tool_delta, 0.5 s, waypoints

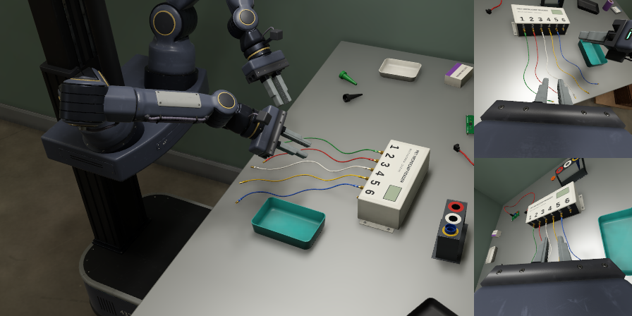R 54 1045 1290, 83 56 -4, -36 47 -81, 18. L 15 1034 1478, 39 68 -62, -74 -16 -65, 18. Camera 1179, -6 63 77, 100 10 0

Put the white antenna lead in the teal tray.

R497473628499504512500 L490495631530502498501
